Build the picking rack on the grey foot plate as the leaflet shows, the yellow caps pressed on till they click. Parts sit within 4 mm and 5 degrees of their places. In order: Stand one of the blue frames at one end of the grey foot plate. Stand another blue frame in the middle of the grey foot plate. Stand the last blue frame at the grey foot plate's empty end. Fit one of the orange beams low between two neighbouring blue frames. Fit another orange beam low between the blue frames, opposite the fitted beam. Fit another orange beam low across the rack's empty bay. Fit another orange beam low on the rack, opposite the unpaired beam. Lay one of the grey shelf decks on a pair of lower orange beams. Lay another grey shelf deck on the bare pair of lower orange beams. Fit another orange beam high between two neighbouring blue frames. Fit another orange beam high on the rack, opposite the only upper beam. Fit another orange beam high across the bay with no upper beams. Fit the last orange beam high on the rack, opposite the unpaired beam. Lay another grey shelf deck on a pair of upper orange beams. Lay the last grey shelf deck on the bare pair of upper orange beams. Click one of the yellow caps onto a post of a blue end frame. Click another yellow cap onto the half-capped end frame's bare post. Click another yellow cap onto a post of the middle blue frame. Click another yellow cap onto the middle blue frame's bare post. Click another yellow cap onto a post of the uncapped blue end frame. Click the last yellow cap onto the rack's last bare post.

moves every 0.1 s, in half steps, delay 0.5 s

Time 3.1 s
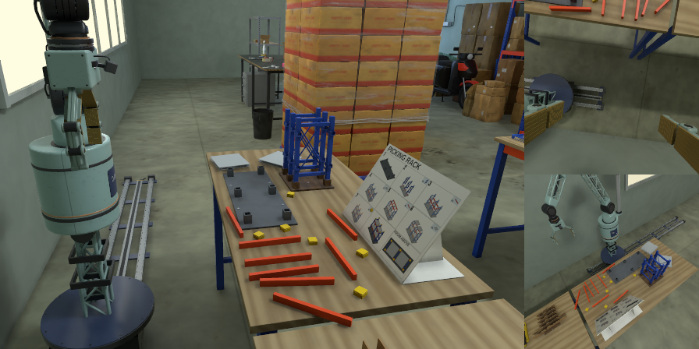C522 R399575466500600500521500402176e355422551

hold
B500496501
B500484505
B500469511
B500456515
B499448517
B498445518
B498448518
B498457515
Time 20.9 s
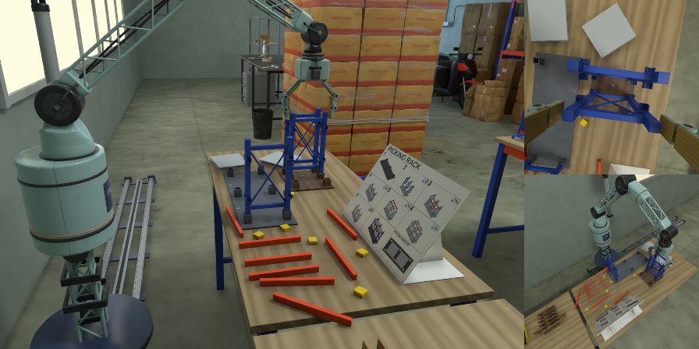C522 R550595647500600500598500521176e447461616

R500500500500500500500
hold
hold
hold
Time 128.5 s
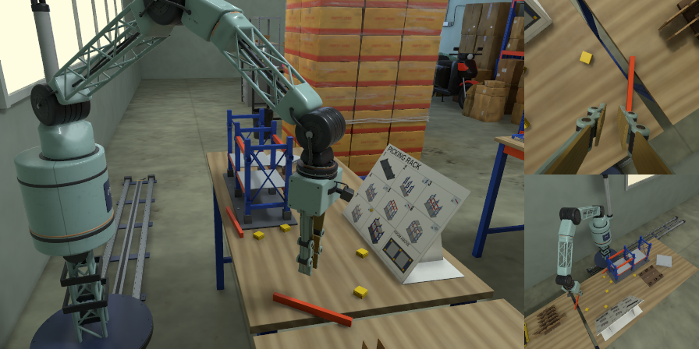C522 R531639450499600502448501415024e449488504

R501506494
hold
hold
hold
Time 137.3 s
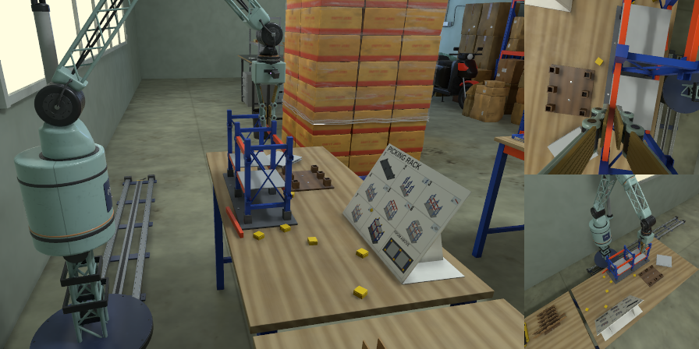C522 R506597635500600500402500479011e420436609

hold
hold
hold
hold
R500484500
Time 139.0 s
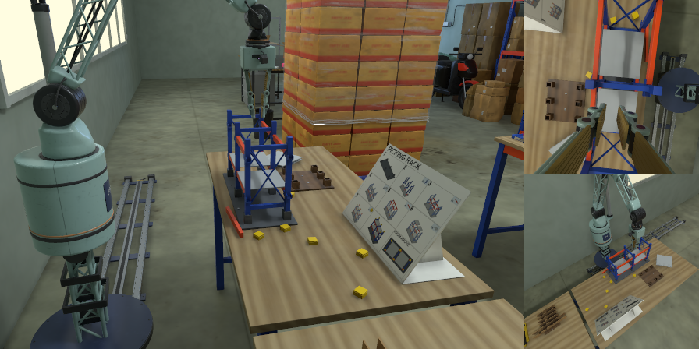C522 R496581616502600501401502484024e405424597

R444514404498496496500
R434524411498496494500
R431532413498496494500
R433544417498494496500
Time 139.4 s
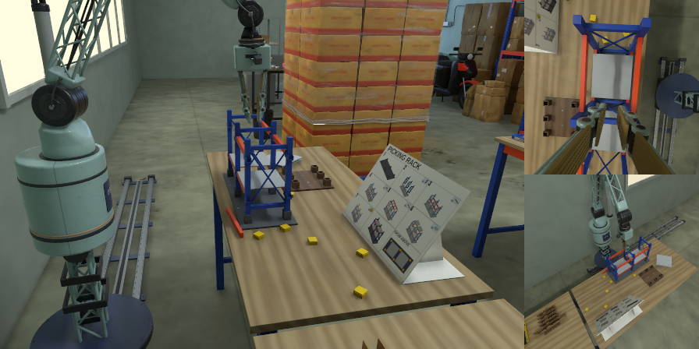C522 R493580592504600503401505486024e399420586

R441556421498494496500
R454572428498492496500
R468584432496492496500
R485596439496492496500
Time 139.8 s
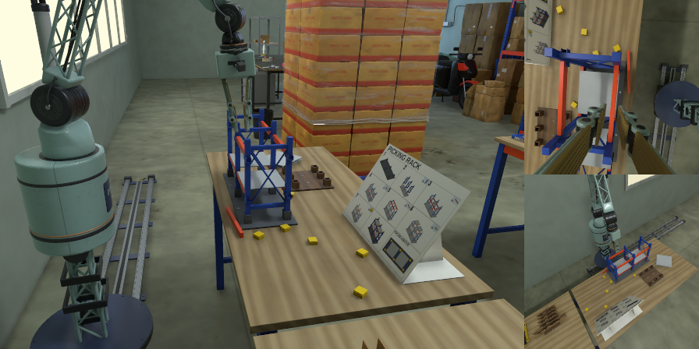C522 R481583572509599504402510484024e390417576

R495600444496494496500
R504604452496494498500
R512606457496494500500
R519606468496494500500
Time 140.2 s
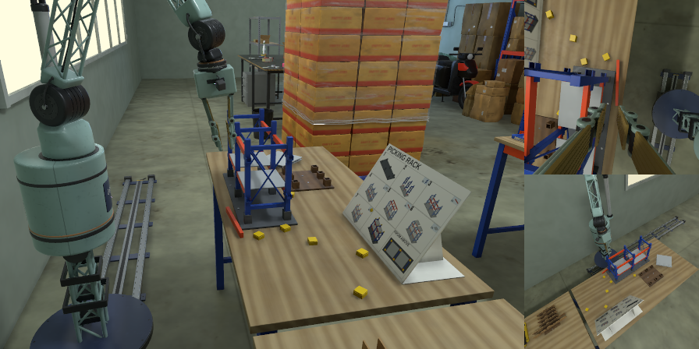C522 R470596556514599506403515479024e389417568

R526604476496494498500
R529596488496496498500
R528584496
R526564502498498498500
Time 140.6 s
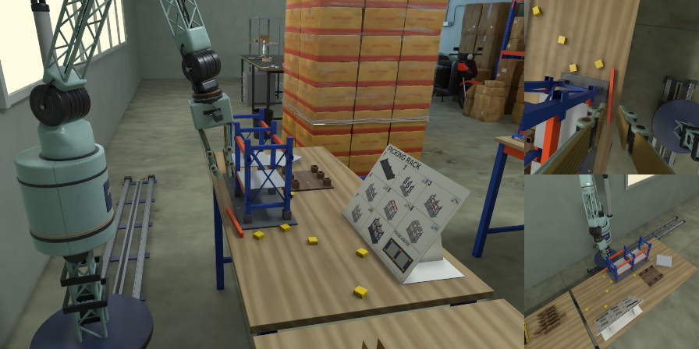C522 R470617545515599506405516474024e405426557

R524548502
R520530502498498498500
R512516503
R508504501
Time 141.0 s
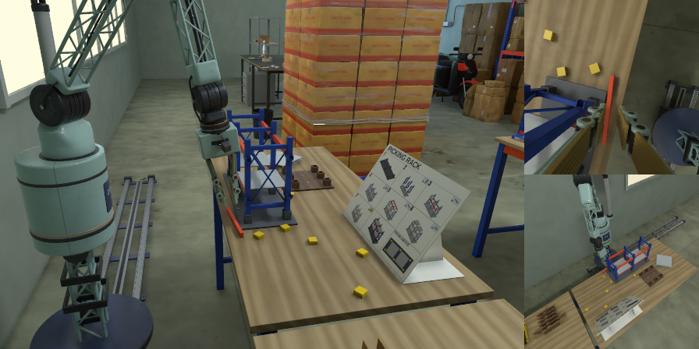C522 R475638540514599506406515470024e426441548

hold
hold
hold
hold
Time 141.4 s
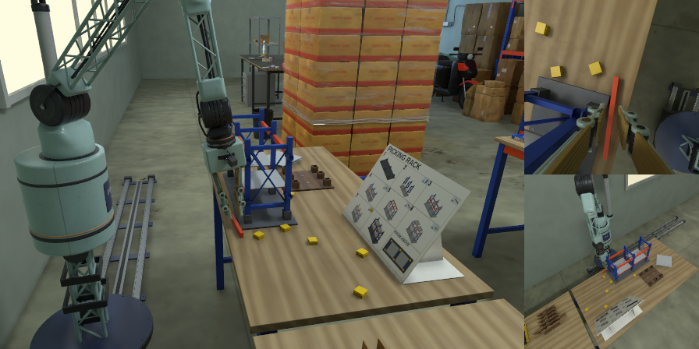C522 R479648541514599505406515469024e436450546

hold
R495500506
R489502511502500498500
R485500513502500496500
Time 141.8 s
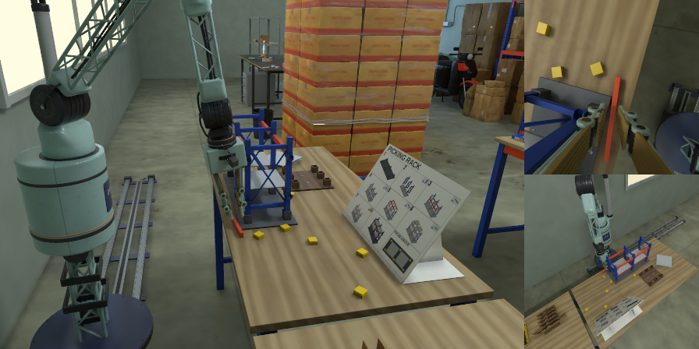C522 R479648541515599505406516469024e437451546

R488500521
R489502535
R490506545
R490506547
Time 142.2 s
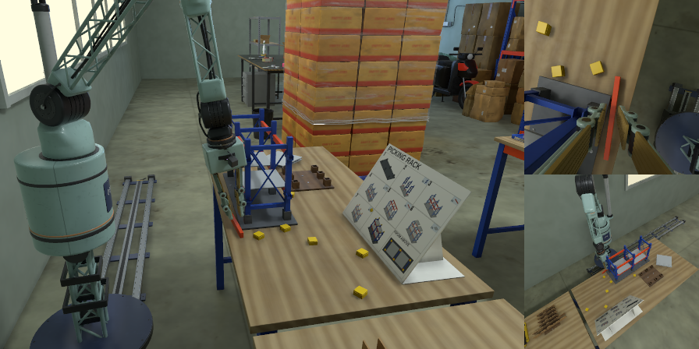C522 R479648542515599505406516469024e437451546

R491510541
R494520527
R495528512
R496534504
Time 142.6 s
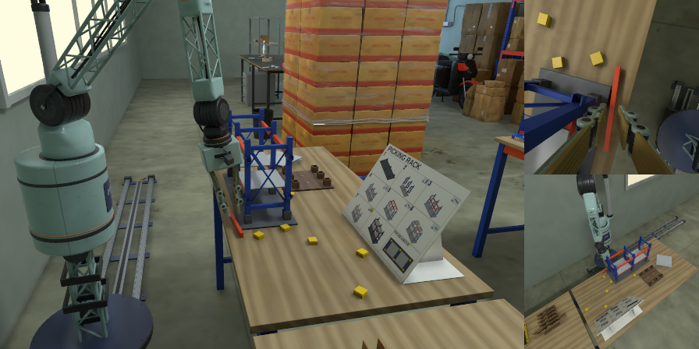C522 R476648547516599506407517469024e437450549

R498528500
R500520500
R500510500
hold
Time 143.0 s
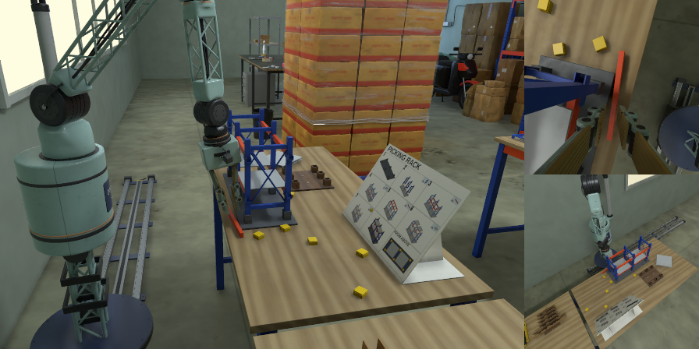C522 R475651555516599505407517469024e440451555

hold
hold
R500500500500500500476
hold
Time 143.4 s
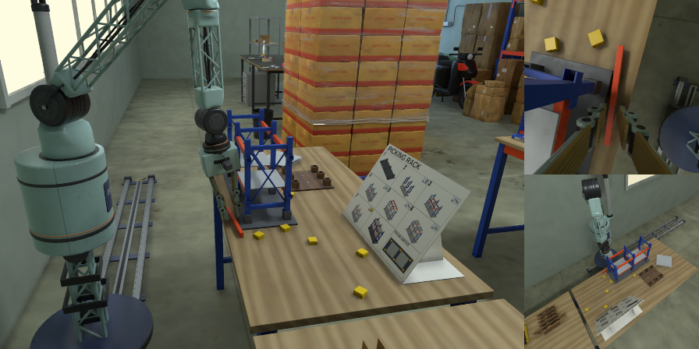C522 R474657555516598506407517469024e444456554

hold
hold
hold
hold
hold
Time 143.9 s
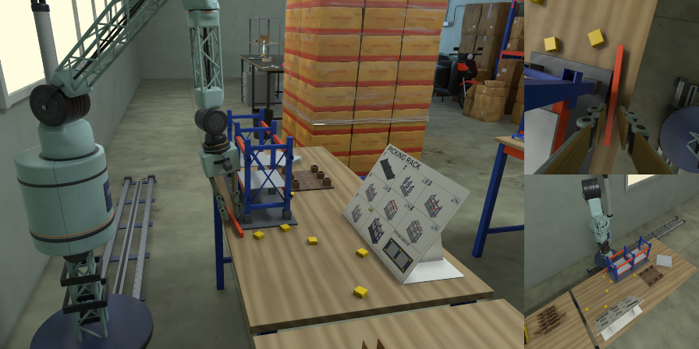C522 R474657555516598506407517469023e445456554

hold
R500486500
R500472500
R496460504
R495456508
R491454513500502500500
R491458515
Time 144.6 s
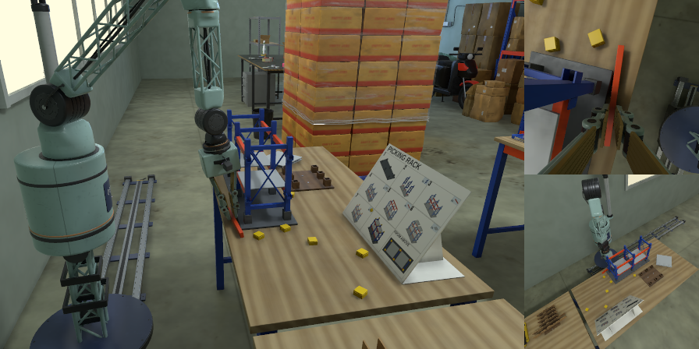C522 R474657555516598506407517469011e445456554

R490464521500502502500
R490464525
R486466529500502502500
R488464527
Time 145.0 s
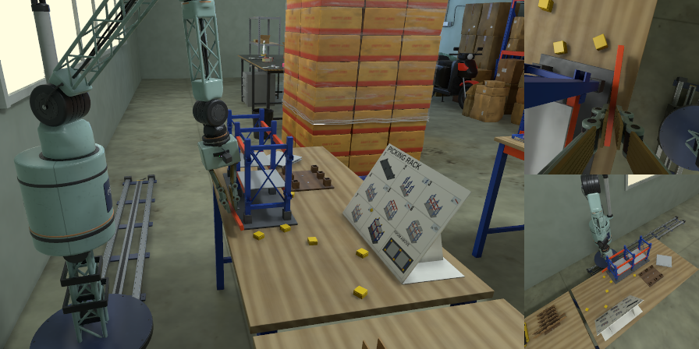C522 R474649556517598506407518469011e438450556

R492472525502502502500
R490482523
R500482518502500504500
R491488517
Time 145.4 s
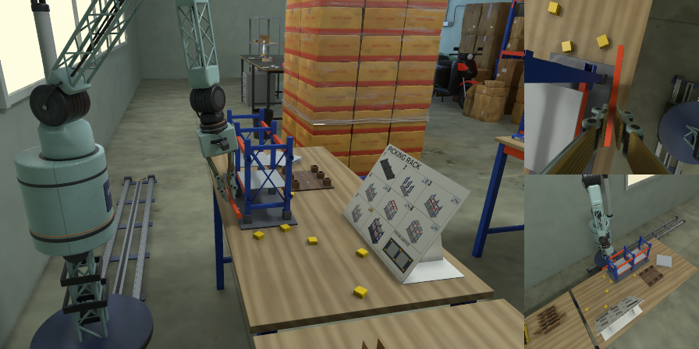C522 R472640560517598505406518470011e431442561

R493484517500500504500
R501480518498500502500
R492488519
R497482516
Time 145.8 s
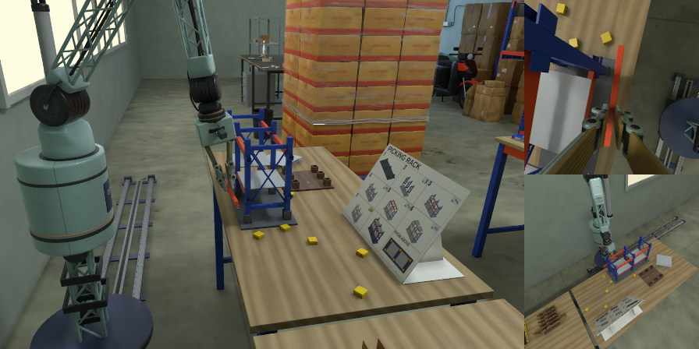C522 R471633565518598505406518472011e424436566

R498482518500500502500
R492474529500500504500
R489466541499498506500
R486458549499498506500
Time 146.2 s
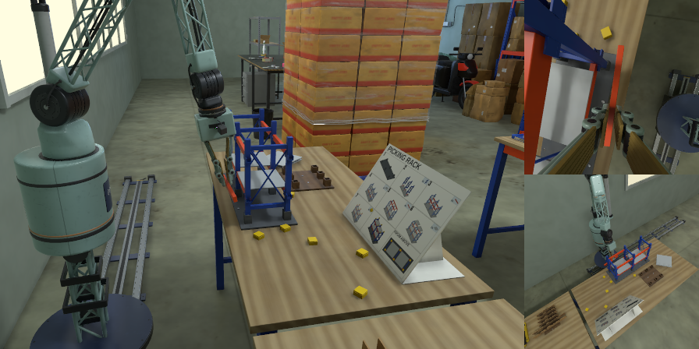C522 R470630569515599505406516471011e421434569

R483452558499498506500
R478446570499498508500
R473440585499500510500
R471442591499500512500
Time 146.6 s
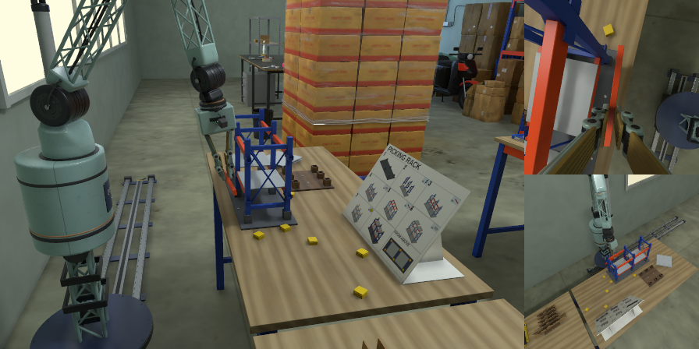C522 R469626573514599505405514472011e417431573

R474446593499500512500
R484452596501502512500
R498456600503504510500
R510460599503504508500
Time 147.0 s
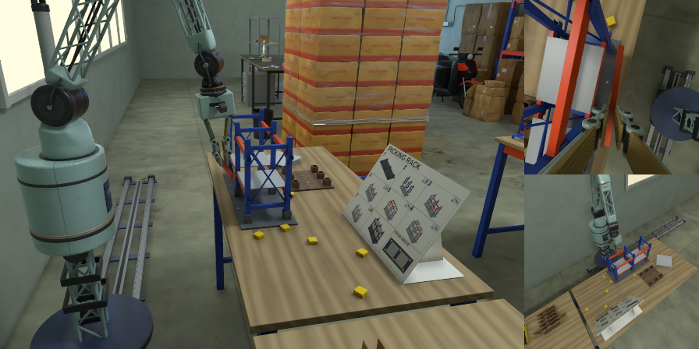C522 R465616585510600502405510470011e407425582

R514466593504504504500
R511470583506506501500
R508476570506508501500
R507480556506508500500
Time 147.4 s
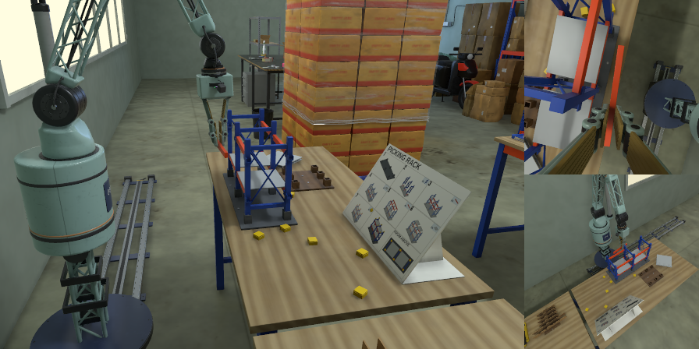C522 R460604605503600499404503471011e395419594

R503488542504506500500
R500492528
R501496514
R500498504
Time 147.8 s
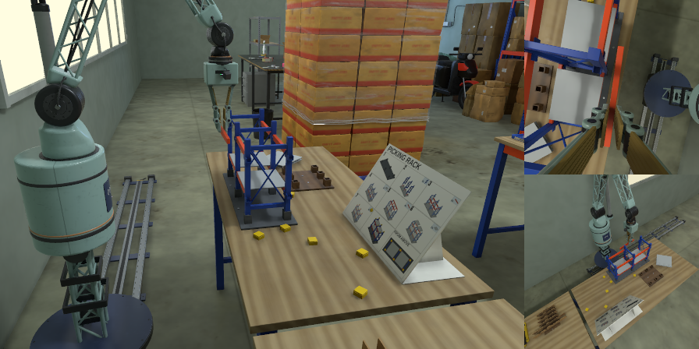C522 R462596624500600498403500474011e392419602

hold
hold
R506500503498502500500
R512498505494502500500
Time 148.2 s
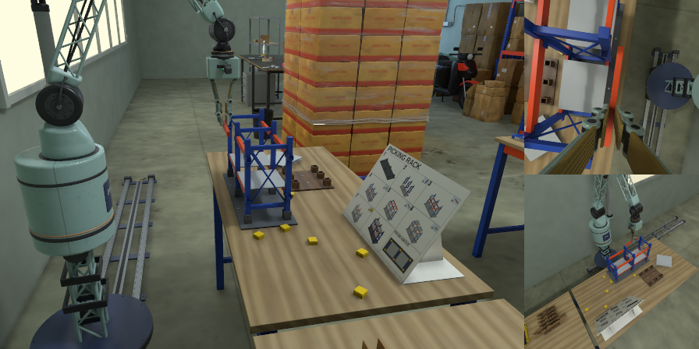C522 R463593633501600499402500478011e391419605

R516500505
R520500504
R522502504
R523500506
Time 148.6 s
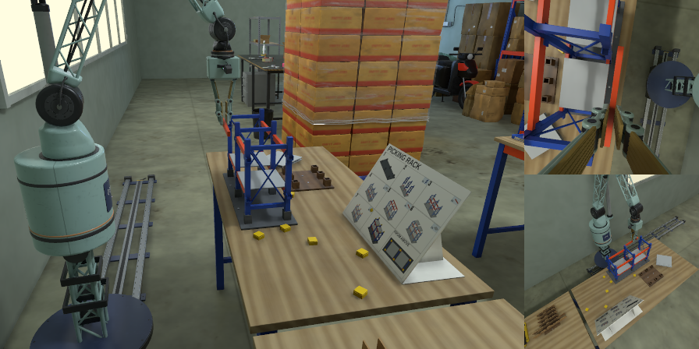C522 R463592634500600500402500478011e391419605

R518504504500500498500
R512508503
R508514501
R502518502
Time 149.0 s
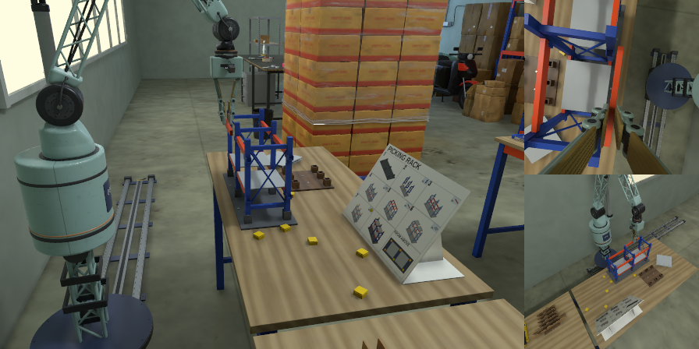C522 R466592635500600497402499479011e393420607

R500518500
R500512500
hold
hold
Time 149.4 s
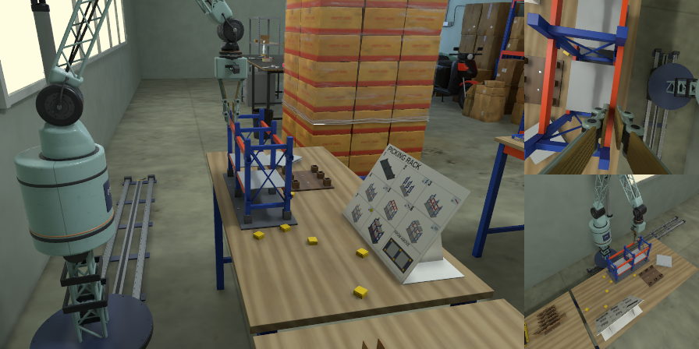C522 R470593636500600497402499479011e396422608

hold
hold
R500502500500500500513
hold
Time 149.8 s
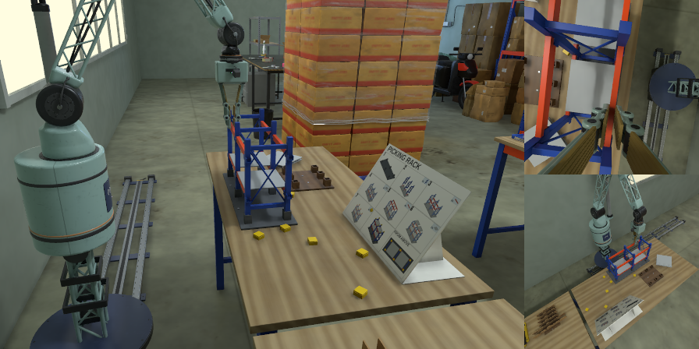C522 R471597636500600497402500479011e399423609

hold
hold
hold
hold
hold
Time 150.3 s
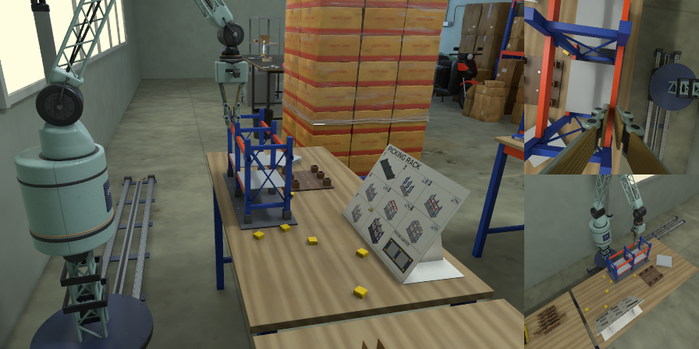C522 R471597636501600497402500479011e399423609

hold
R500484500
R500468502500498500500
R507450511500492500500
R520446522500484502500
R531450538500472502500
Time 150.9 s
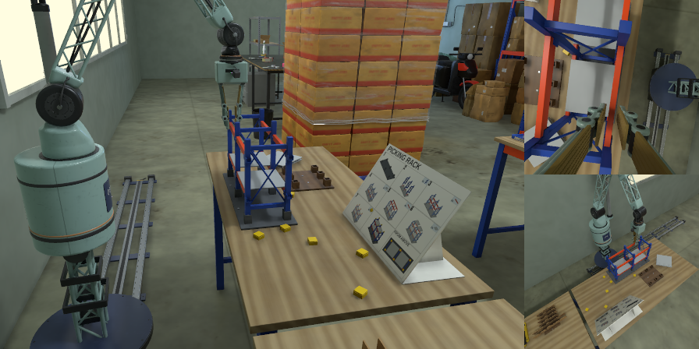C522 R471597636501600497402500479024e399423609

R538458547500464502500
R541466555500462502500
R543472557500462502500
R541478559500462500500
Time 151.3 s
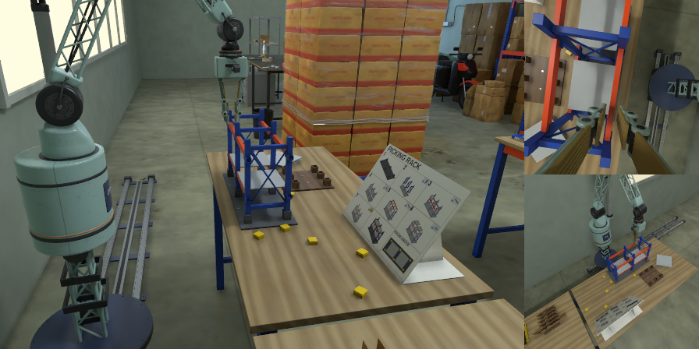C522 R471591637501600497403500477024e395421608

R541482559500462500500
R541486561502460500500
R541490563502460500514
R541492563502462500500
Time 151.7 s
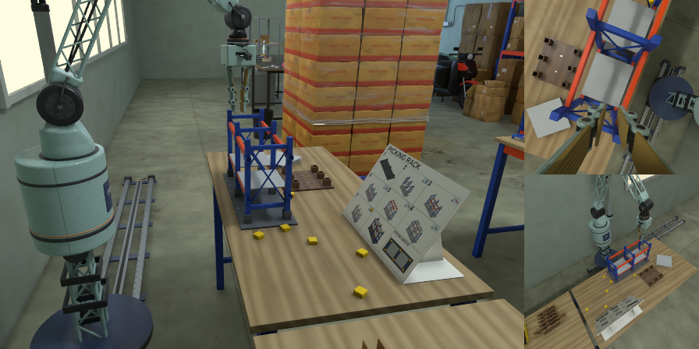C522 R478581646500600497411499455024e395422610

R541494561502462500530
R541500559502462500500
R539504557504462500525
R539510555504462500500
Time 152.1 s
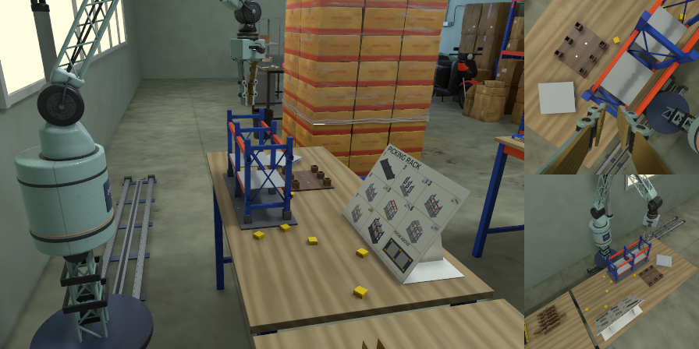C522 R487577658500600496427497431024e400426617

R538514551504462500523
R536524545504462498500
R535536539502462498525
R533548533502462498500
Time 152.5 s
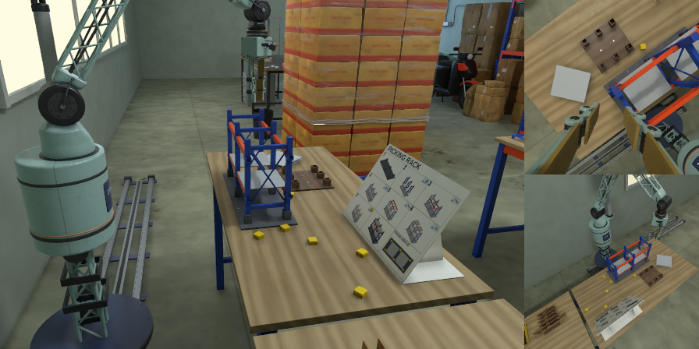C522 R495575671500600496450497413054e407431624

R533558531504462500527
R526568528504462500500
R526576528504462498529
R527584530504462498500
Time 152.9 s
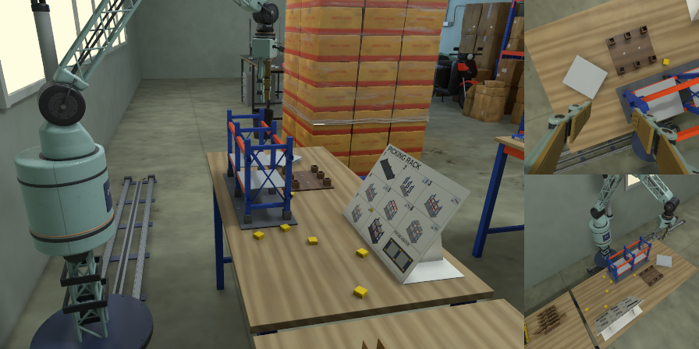C522 R503578682499600498477497403086e414438631

R525588530504462498529
R525594530504462498500
R523598530502462496518
R525598530504462496500
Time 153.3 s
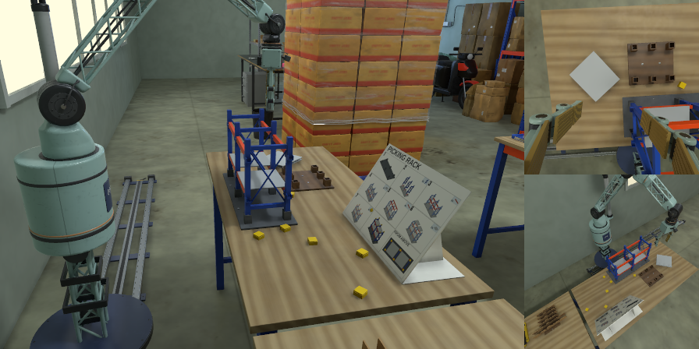C522 R510590689499600498505498400122e423447637

R523600530504462498500
R522600528502464498500
R522598528502466496500
R518588525504468496500
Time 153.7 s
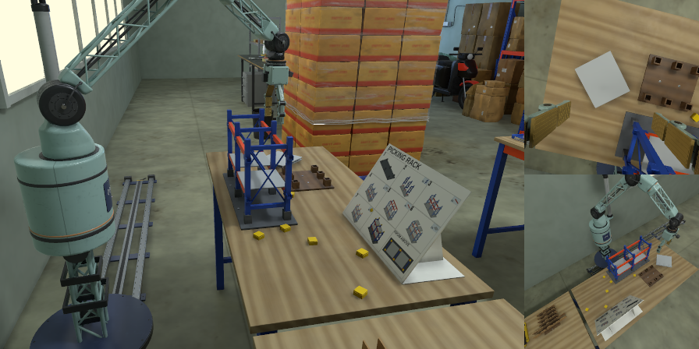C522 R515608695498600499534499406160e432459644

R516578521504472496500
R514564519504478496500
R511550515502482498500
R507530509502488498500
